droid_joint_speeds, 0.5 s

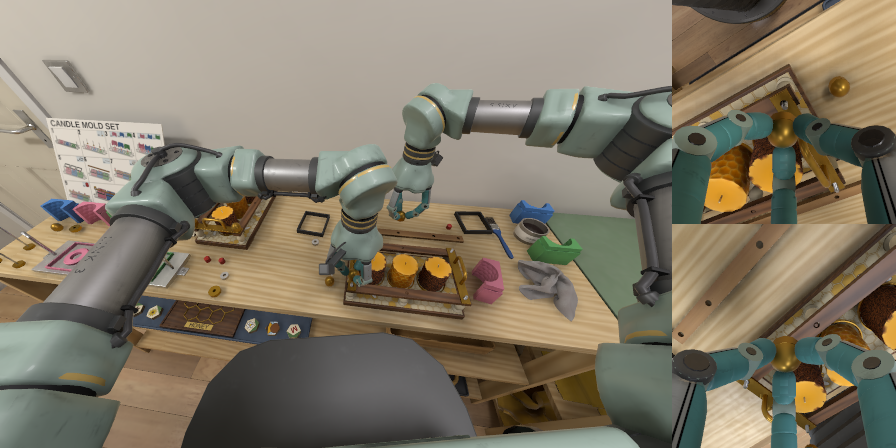R joints 110 37 -108 96 -105 99 20, 520 -201 164, 0 0 -100, -100 -9 0, 17, tips 0 -16 146, 15 9 146, -14 8 146. L joints 92 4 -85 108 -125 115 145, 374 -62 131, 0 0 -100, 18 98 0, 18, tips 0 16 147, 15 -9 147, -14 -8 146. Torso joints 331. Base. Head -4 45. Camera 108 -7 548, 70 -4 -71, -6 -100 0

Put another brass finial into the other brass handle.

[0.11, 0.19, -0.13, 0.15, 0.04, -0.07, -1.50, 0.98, 0.000, 0.000, 0.000, 0.000, 0.000, 0.000, 0.000, 0.000, 0.000, 0.00, 0.00, 0.00, 0.00, 0.00, 0.00, 0.00, 0.98, 0.000, 0.000, 0.000, 0.000, 0.000, 0.000, 0.000, 0.000, 0.000, 0.000, 0.000, 0.000, 0.000, 0.00, 0.00]
